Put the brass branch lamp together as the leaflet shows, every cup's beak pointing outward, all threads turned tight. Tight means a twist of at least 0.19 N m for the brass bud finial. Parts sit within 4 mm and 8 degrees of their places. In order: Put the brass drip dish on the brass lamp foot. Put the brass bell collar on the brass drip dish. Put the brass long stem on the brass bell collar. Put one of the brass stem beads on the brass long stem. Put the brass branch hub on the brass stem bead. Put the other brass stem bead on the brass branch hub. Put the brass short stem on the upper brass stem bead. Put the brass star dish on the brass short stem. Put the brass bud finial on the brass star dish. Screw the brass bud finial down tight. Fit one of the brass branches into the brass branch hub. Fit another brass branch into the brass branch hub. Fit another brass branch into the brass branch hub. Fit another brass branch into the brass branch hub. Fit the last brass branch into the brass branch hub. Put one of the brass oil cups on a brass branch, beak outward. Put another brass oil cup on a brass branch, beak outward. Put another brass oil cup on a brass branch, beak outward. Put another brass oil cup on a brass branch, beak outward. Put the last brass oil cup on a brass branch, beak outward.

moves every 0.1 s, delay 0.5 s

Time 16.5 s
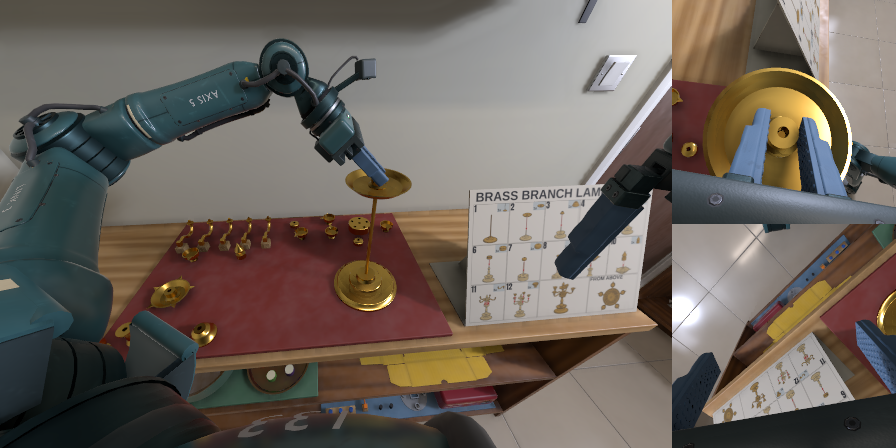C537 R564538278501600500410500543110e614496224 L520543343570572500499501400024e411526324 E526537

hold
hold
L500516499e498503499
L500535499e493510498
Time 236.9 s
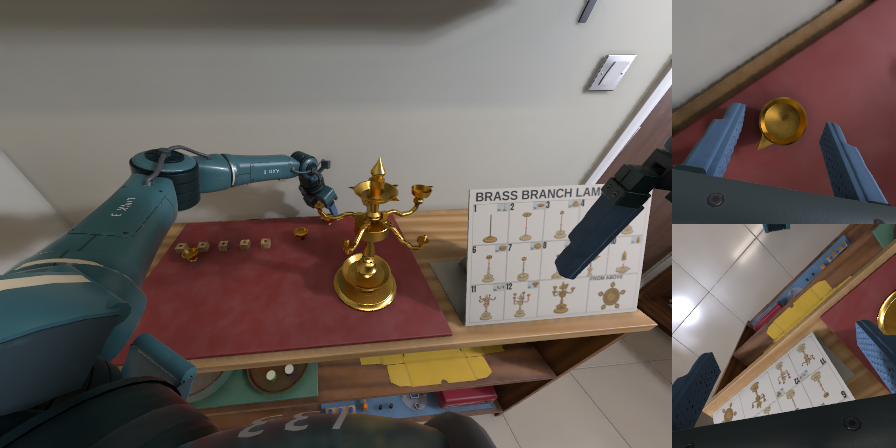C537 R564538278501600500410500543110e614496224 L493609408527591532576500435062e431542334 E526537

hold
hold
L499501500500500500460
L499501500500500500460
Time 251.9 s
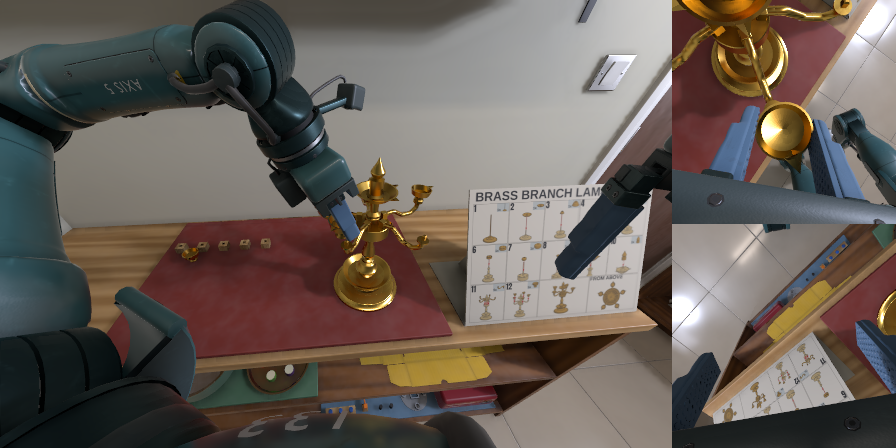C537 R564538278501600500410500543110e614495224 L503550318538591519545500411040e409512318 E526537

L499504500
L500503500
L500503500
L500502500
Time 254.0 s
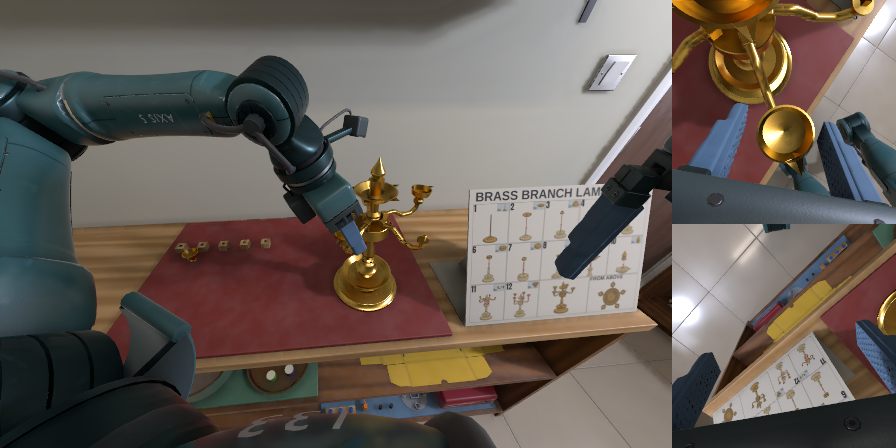C537 R564538278501600500410500543110e614496224 L504557320538591519545500411058e409515319 E526537

L486484494500499500500
L484487497499495502500
L480492501497489505504
L471498506496485506500
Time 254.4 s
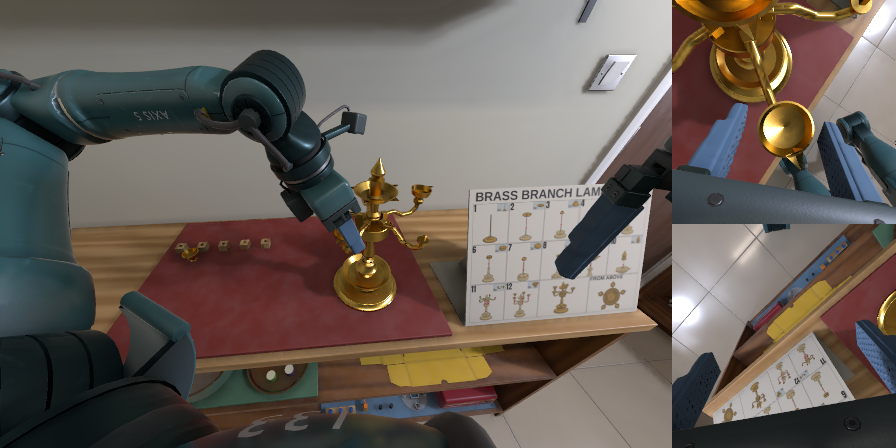C537 R564538278501600500410500543110e614495224 L503555319538591519545500411058e407514318 E526537

L462504511496484505500
L456511516497486504500
L454516519497488504500
L456520520497490503500
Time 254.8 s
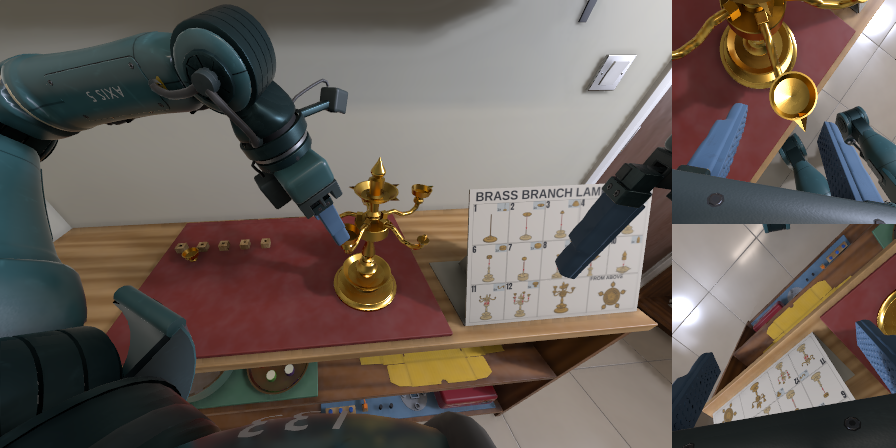C537 R564537278501600500410500543110e614495224 L495549317533592520552500415062e403513314 E526537

L457522521498491503500
L458524522498492503500
L458525523498492502500
L458525522498492502500
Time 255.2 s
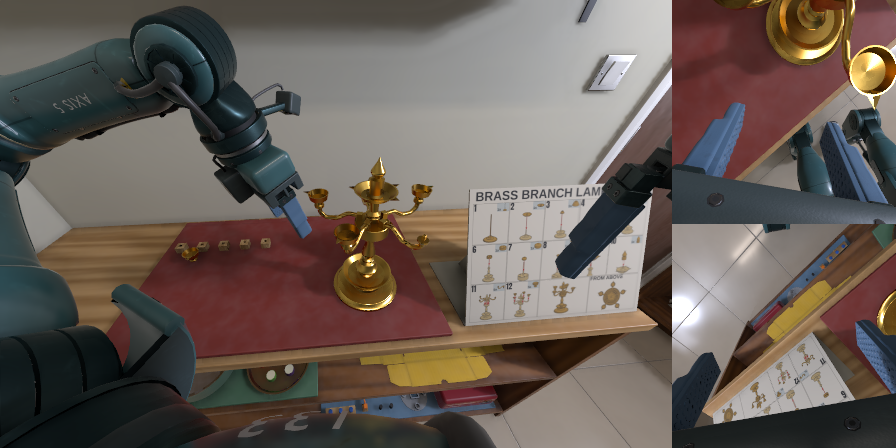C537 R564537278501600500410500543110e614495224 L476553324523595521569500428062e392524308 E526537

L459525522498492503500
L459525522497491503500
L459526522496490503500e494515484
L459526521496490503500e497513489
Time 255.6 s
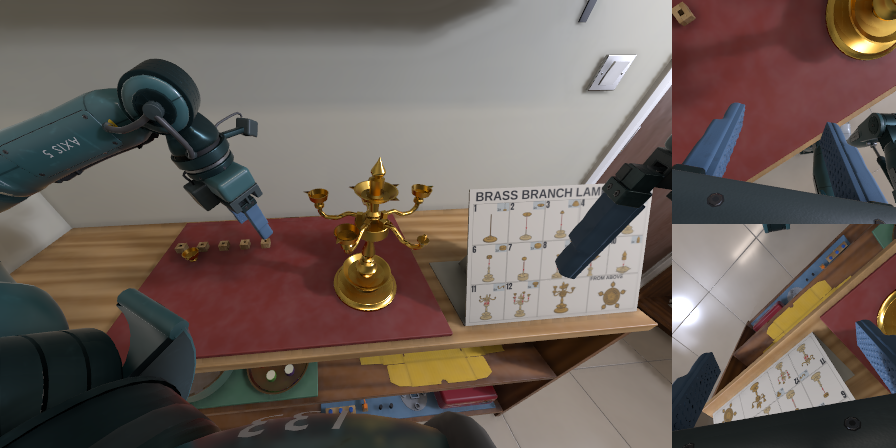C537 R564537278501600500410500543110e614495224 L457563334517596520578499438062e382538297 E526537

L459526521496489503500
L459527520495488503500
L459527520495488503500
L459526521495488503500
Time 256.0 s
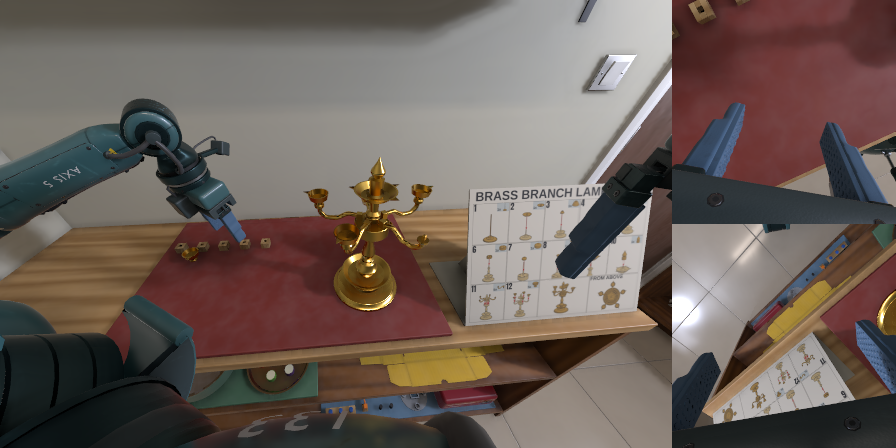C537 R564537278501600500410500543110e614495224 L439575343511598517586499449062e377545288 E526537

L459526521495488503500
L460526520495489502500
L462525519495490501500
L469521516496492501500
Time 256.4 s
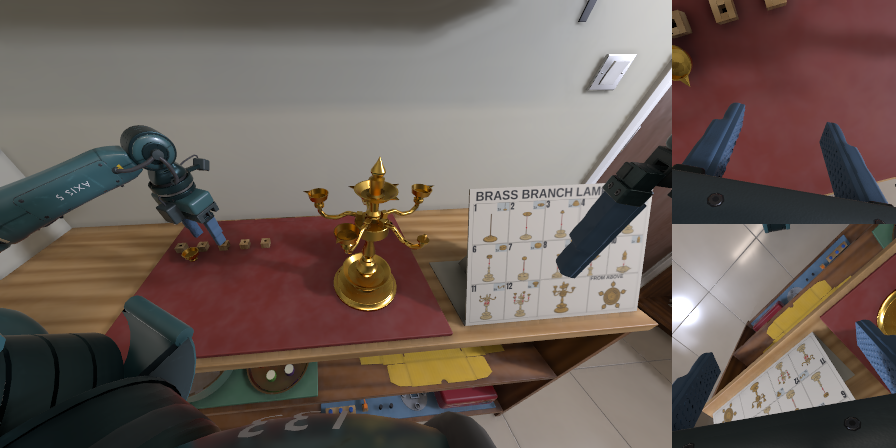C537 R564537278501600501410500543110e614495224 L420586352505599510594499465062e376547284 E526537

L478514512498494501500
L489507507500497501500
hold
hold
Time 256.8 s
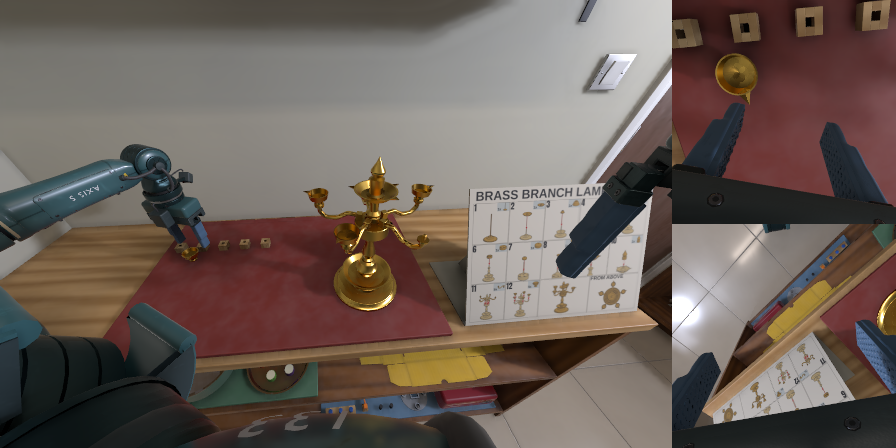C537 R564537278501600501410500543110e614495224 L402598360501600502598499481062e377545287 E526537

hold
hold
hold
hold
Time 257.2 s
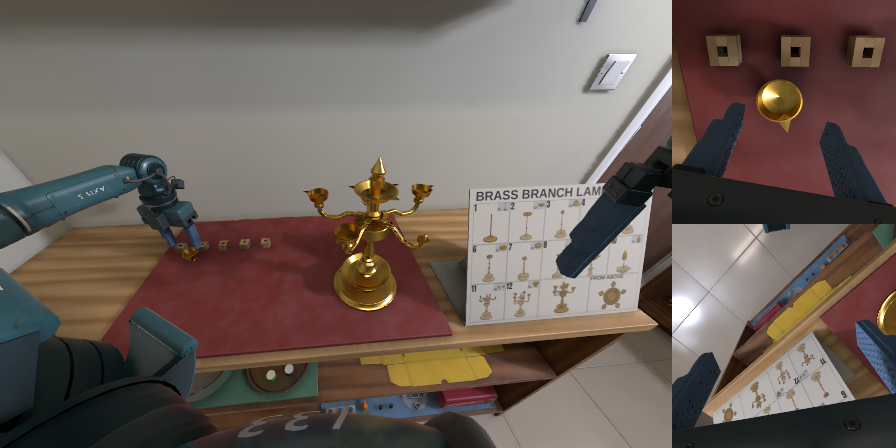C537 R564537278501600500410500543110e614495224 L396602364500600500599500487062e378544290 E526537

L500499501
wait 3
L499510501500504500500
L497519502500508500500
L497522501499507500500
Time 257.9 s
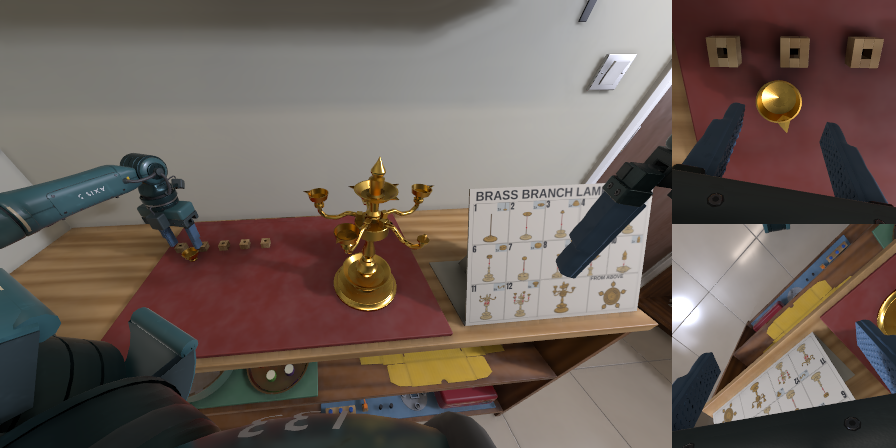C537 R564537278501600500410500543110e614495224 L396602364500600500599500487062e378544290 E526537

L498520500500504500500
L499517500500502500500
L500513500
L500507500
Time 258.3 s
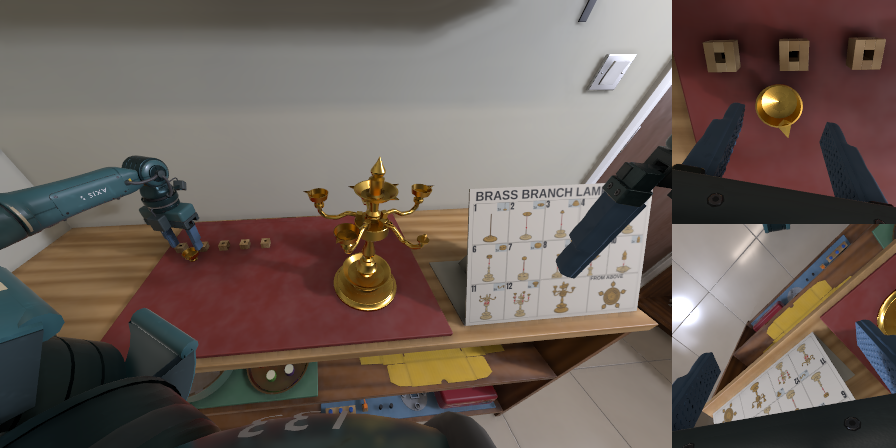C537 R564537278501600500410500543110e614495224 L396605364500600500598500483062e378544290 E526537

hold
hold
hold
L500500500500500500460
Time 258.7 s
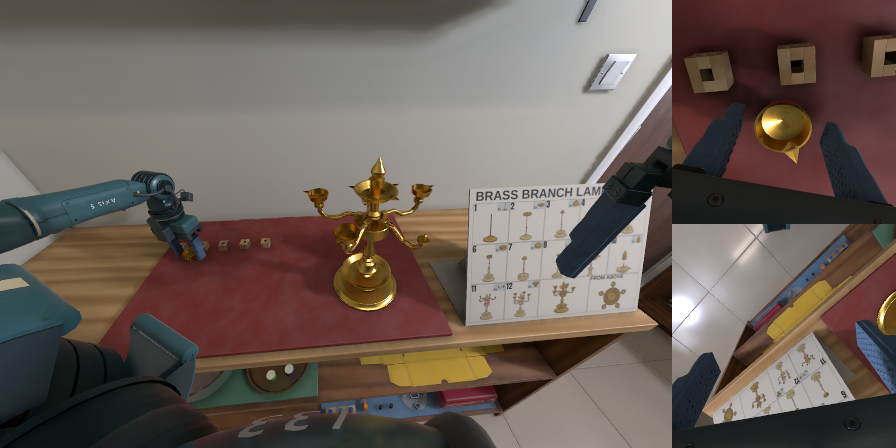C537 R564537278501600500410500543110e614495224 L395614365500600499597500477062e379543292 E526537

L500500500500500500460
L500500500500500500460
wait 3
L500500500500500500460
L500500500500500500460
L500500500500500500460
hold
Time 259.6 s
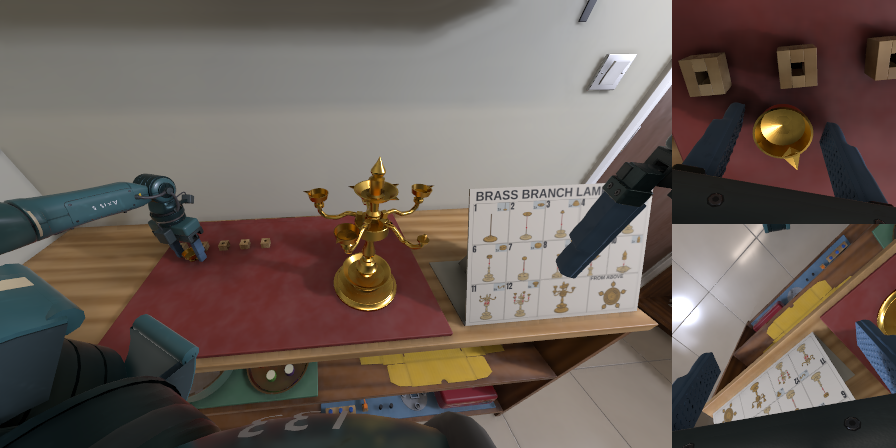C537 R564537278501600500410500543110e614495224 L395614364500600500597500477062e379543292 E526537

hold
hold
L500492500
L501483500500499500500
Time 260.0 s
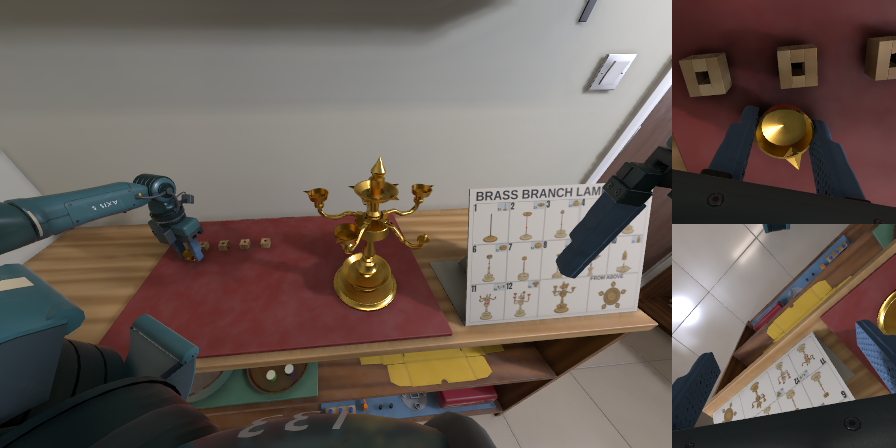C537 R564537278501600500410500543110e614495224 L395614365500600500597500477041e379543292 E526537

L505475498500495500500
L509471494500491500500
L517467488499488500500
L525465483499487500500
L530466480499488500500
L532467479499488500500
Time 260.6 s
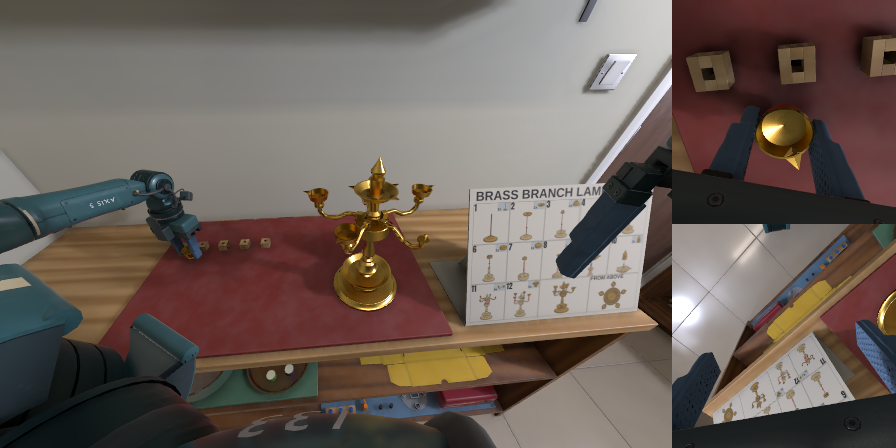C537 R564537278501600500410500543110e614495224 L396609364500600500598500479040e379543291 E526537

L533469479500487500500
L532471480500486500500e502501502
L526476484500487499500e503501505
L518484489500490499500
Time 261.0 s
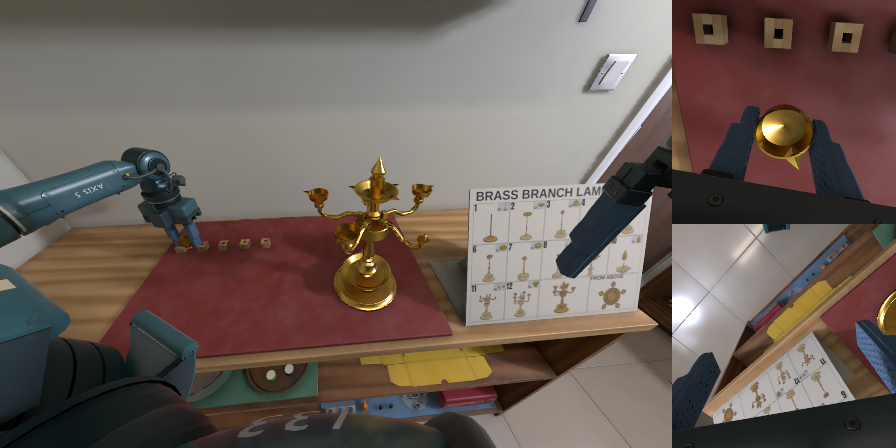C537 R564537278501600500410500543110e614495224 L403596360500600500600500494040e378544288 E526537

L509492494499495500500
hold
hold
hold
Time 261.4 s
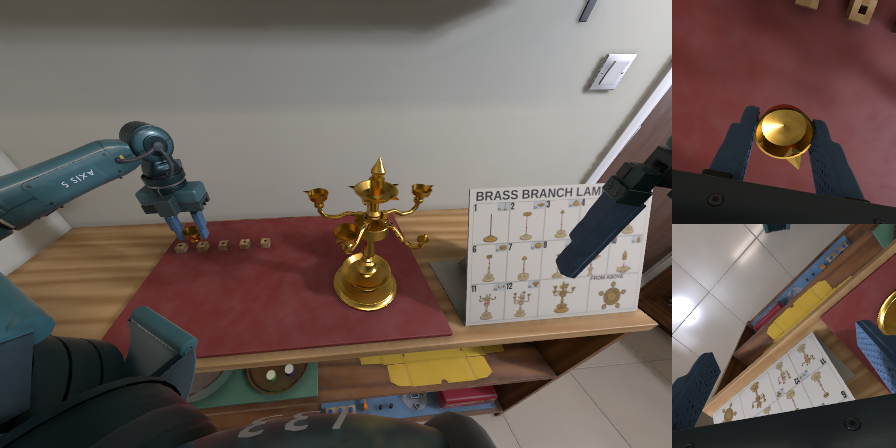C537 R564537278501600500410500543110e614495224 L418581350500600500599500516040e377544288 E526537

hold
hold
R500498500 L500499500
R500494500e501494500 L500494500e500495500
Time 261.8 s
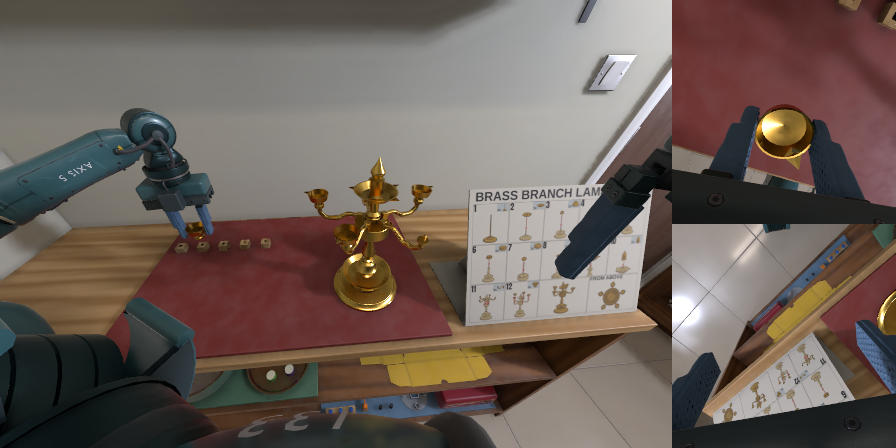C537 R564538278501600500410500543110e614495224 L421578347500600500597500523040e378544289 E526537

R500488500e501487500 L500487500e500487500
R500482500e500482500 L500481500e500481500
R500477500e499480500 L500477500e500480501
R500475500e499479500 L500475500e500480501
R500478500e500480500 L500478500e500480500
R500480500e500480500 L500480500e500480500
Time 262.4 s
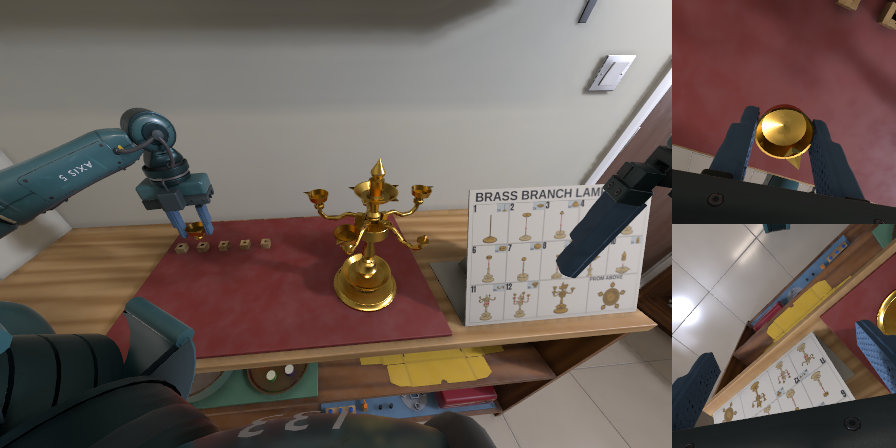C537 R564537278501600500410500543110e614495224 L421578347500600500597500523040e378543289 E526537

R500481500e500480500 L500480500e500480500
R500480500e500480500 L500480500e500480500
R500480500e500480500 L500480500e500480500
R500481500e500481500 L501480500e500480500
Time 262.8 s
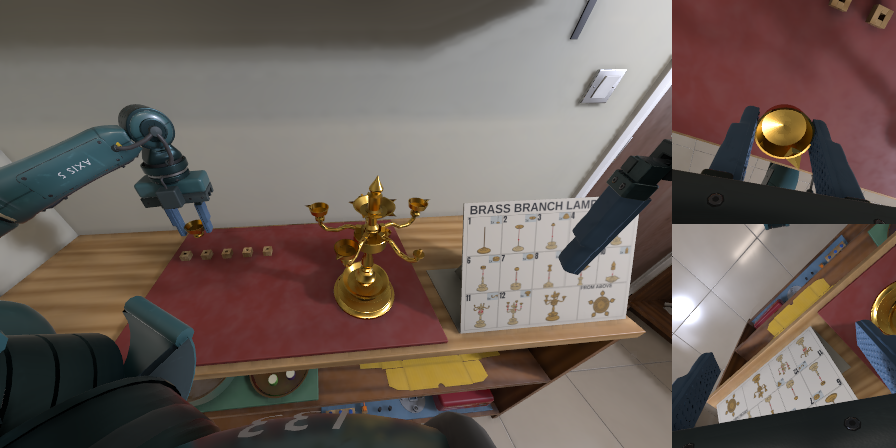C537 R564536278501600501410500543110e613494224 L421577347500600500597500523040e378543289 E526537

R500482500e500481500 L500481500e500481500
R500481500e500481500 L500481500e500481499
R500481500e501481500 L500482500e500481499
R500480499e501480500 L500481500e500480499
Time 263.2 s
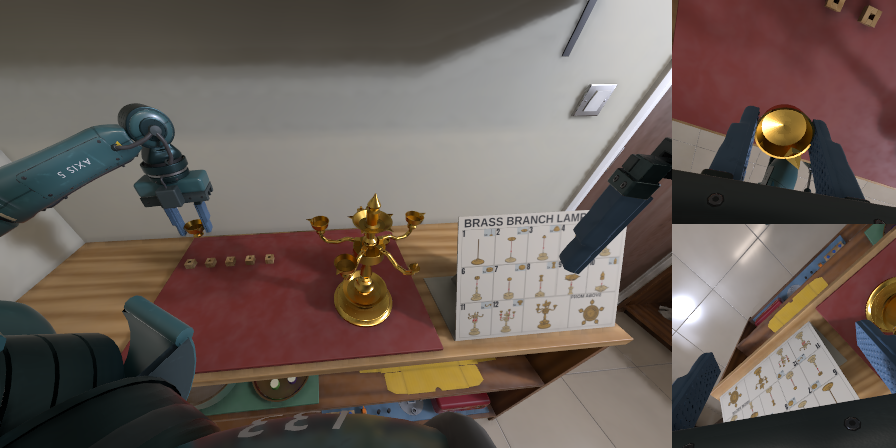C537 R564536278501600500410500543110e613494224 L421577347500600500597500523040e378543289 E526537

R500482500e501480500 L500482500e499479499
R500487500e501482500 L500486500e499482498
Re501490500 L500493500e499490499
R500499500
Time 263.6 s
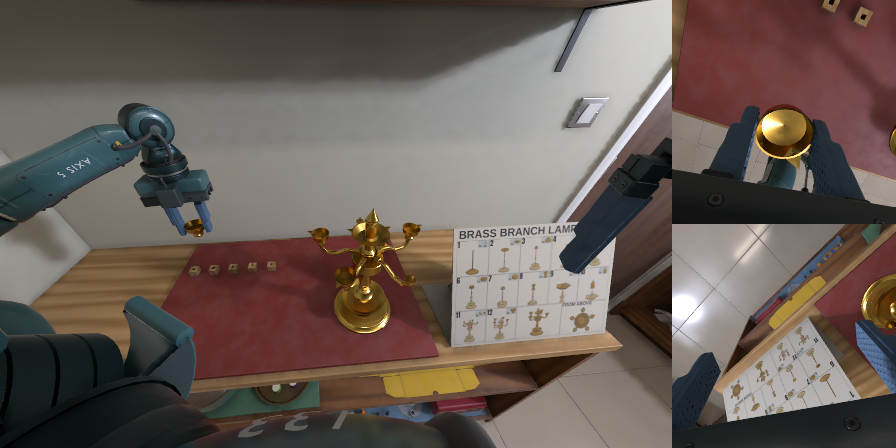C537 R564536278501600500410500543110e613495224 L421576347500600500597500523040e378544289 E526537

hold
hold
hold
hold
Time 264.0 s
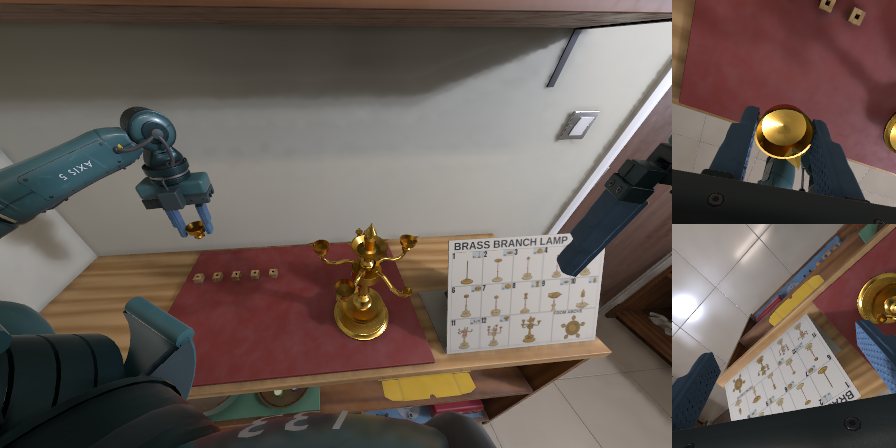C537 R564538278501600501410500543110e614496224 L421578348500600500597500523040e378544289 E526537

B500500496
B500500487
B500500475
B500500464
B500500454
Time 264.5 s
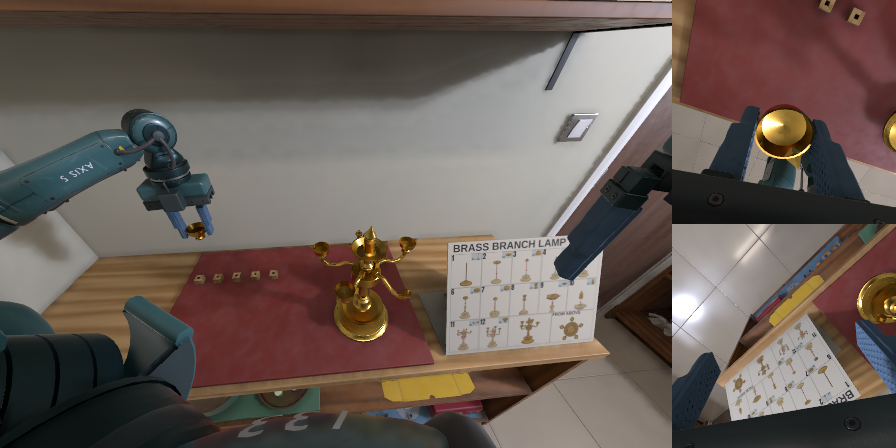C537 R564538278501600500410500543110e614496224 L421579347500600500597500523040e378544289 E526537

B500500446
B500500438
B500500431
B500500427
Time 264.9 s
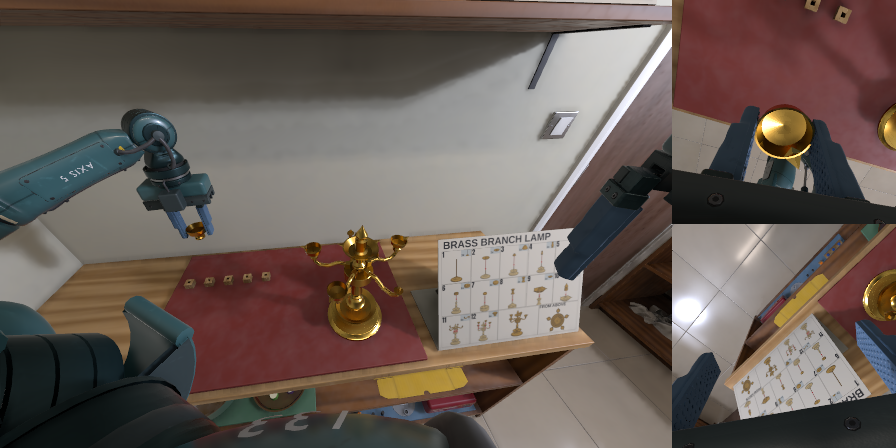C537 R564538278501600500410500543110e614496225 L421579348500600500597500523040e377544287 E526537

B500500424
B500500423
B500500424
B500500427
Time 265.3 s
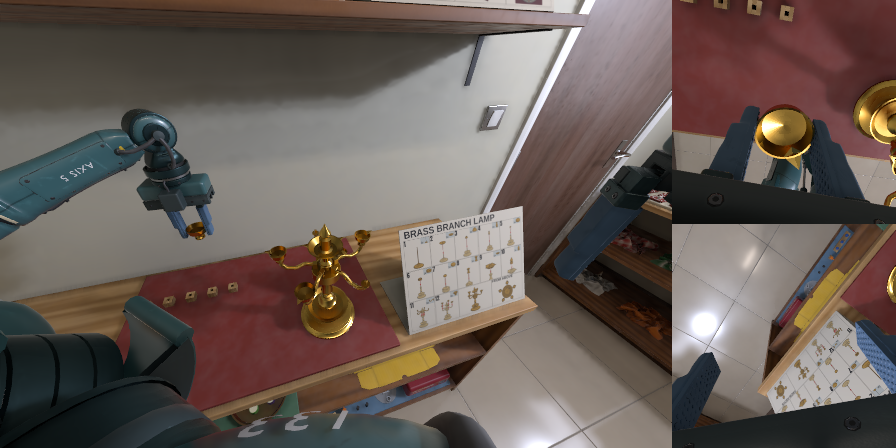C537 R564538278501600500410500543110e614496224 L421579348500600499597500523040e378544289 E526537

B500500432
B500500437
B500500445
B500500454
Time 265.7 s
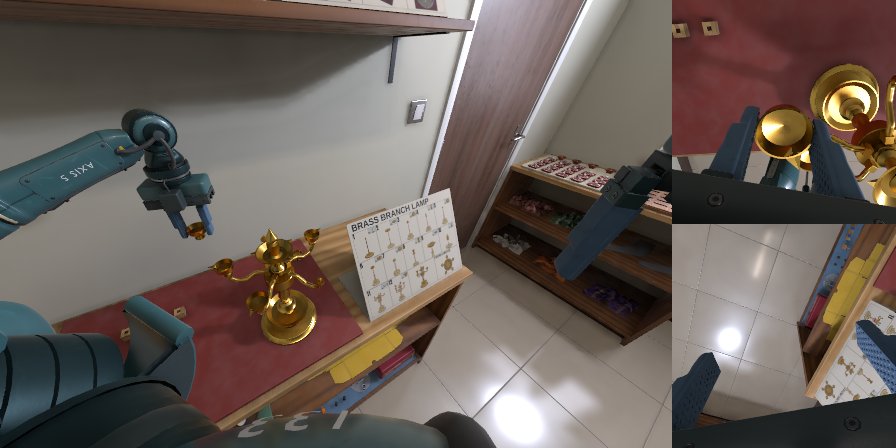C537 R564538278501600501410500543110e614496224 L421579348500600499597500523040e378544289 E526537

B500500464
B500500474
B500500486
hold
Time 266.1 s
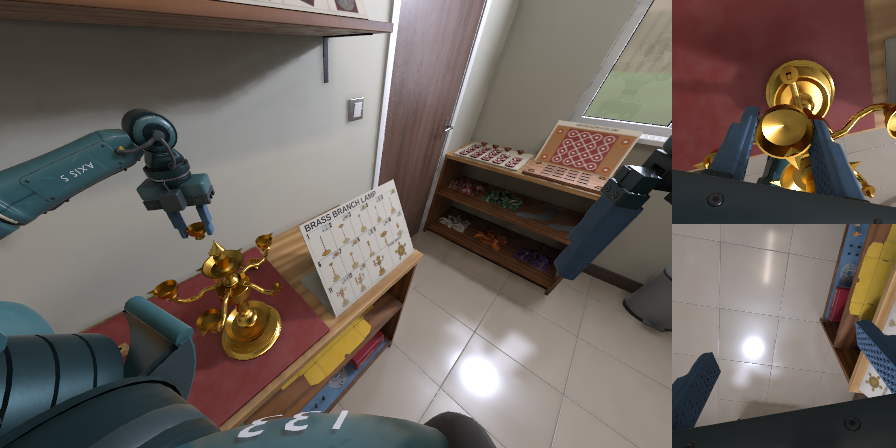C537 R564538278500600501410500543110e614496224 L421578348500600499597500523040e378544289 E526537

hold
B500500500 E501500
E515504
E544511
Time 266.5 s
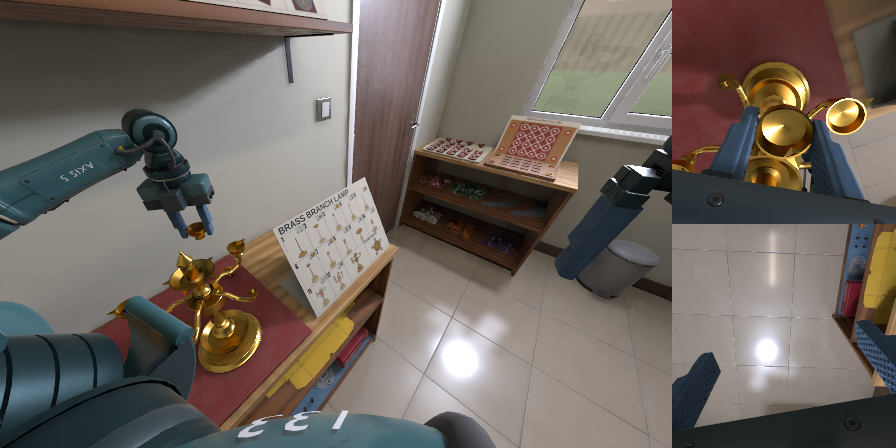C537 R564538278501600501410500543110e614496224 L421578347500600500597500523040e377544288 E526537

E578520
E607527
E622531
E621530
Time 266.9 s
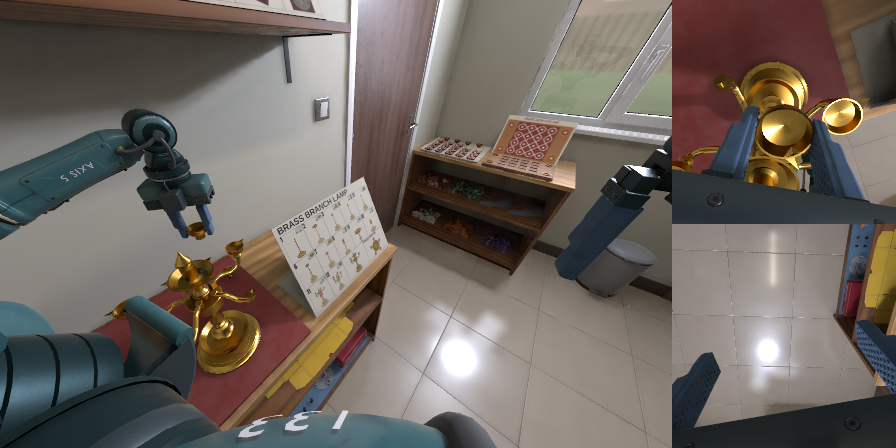C537 R564538278501600500410500544110e614496223 L422579348500600500597500522040e378544289 E526537

E603526
E570518
hold
hold
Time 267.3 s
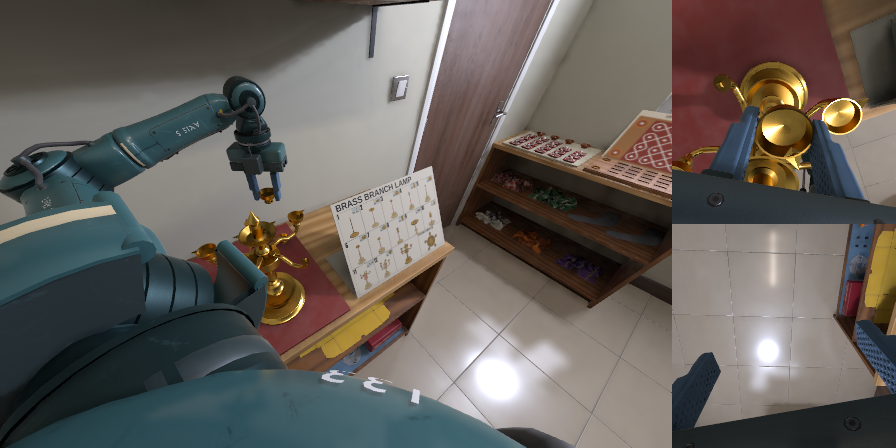C542 R577536254501600500430500571110e605494186 L466577368500600500599500489040e405542327 E546542

hold
hold
hold
hold
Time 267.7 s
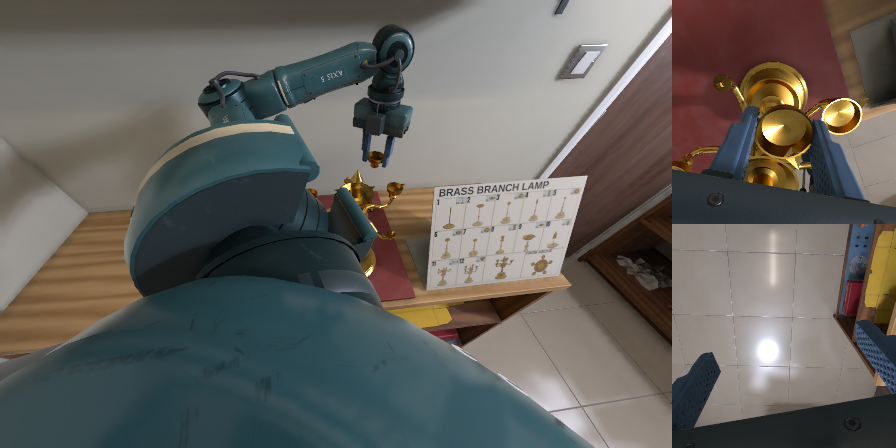C548 R580534220501600500467500594110e577492146 L527574370500600500585500448040e455540359 E571549

L500500499500499500500
L502500494500496500500
L504499487500492500500
L507498475500487500500
L510498465500483500500
L511499459500482500500
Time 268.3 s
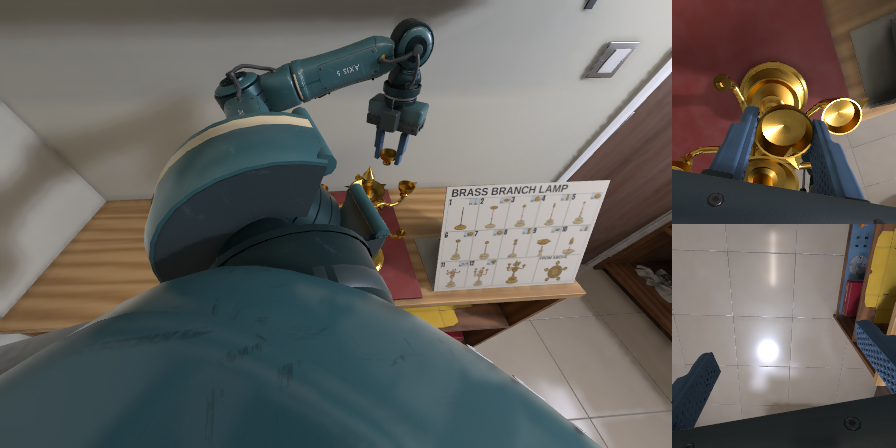C549 R580534219501600500468500595110e576492145 L530574369500600500585500447040e457540359 E572549

L510501457500482500500
L508505457499482500500
L506509458499481500500
L505513458499481500500
